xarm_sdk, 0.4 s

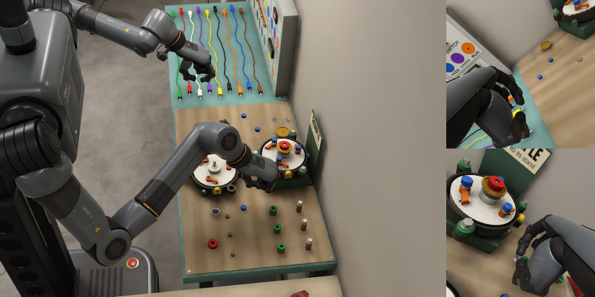R 562 -84 66, 0 0 -100, 99 -16 0, 0, tips 17 35 107, 25 56 109, 6 44 65, -13 41 58. L 425 300 116, 0 0 -100, -100 -1 0, 2, tips 17 -33 108, 25 -60 109, 6 -44 75, -13 -40 66. Base. Camera 367 -922 1148, 7 67 -74, 99 -10 1
right.set_servo_cartesian([561.6, -84.1, 66.4, 179.8, 0.0, 81.0])
right.set_gripper_position(0)
right.move_thumb(17.0, 34.8, 107.5)
right.move_index(24.7, 55.6, 109.2)
right.move_middle(5.6, 43.8, 65.5)
right.move_ring(-13.4, 41.4, 57.6)
left.set_servo_cartesian([424.9, 300.3, 115.8, 179.9, -0.3, -89.3])
left.set_gripper_position(20)
left.move_thumb(16.8, -33.0, 107.7)
left.move_index(25.1, -59.8, 109.2)
left.move_middle(5.6, -43.6, 74.7)
left.move_ring(-13.1, -40.5, 66.4)
base.move(0.0, 0.0, 0.0)

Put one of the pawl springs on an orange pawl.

right.set_servo_cartesian([493.9, -55.1, 109.5, 180.3, -0.1, 83.2])
right.move_thumb(18.2, 39.2, 105.2)
right.move_index(24.7, 51.6, 107.3)
right.move_middle(5.6, 43.8, 63.5)
right.move_ring(-13.2, 41.2, 57.6)
left.set_servo_cartesian([424.7, 300.3, 116.0, 180.0, -0.2, -89.3])
left.set_gripper_position(24)
left.move_thumb(16.9, -33.1, 107.7)
left.move_index(25.0, -59.9, 109.2)
left.move_middle(5.6, -43.7, 74.8)
left.move_ring(-13.3, -40.5, 66.5)
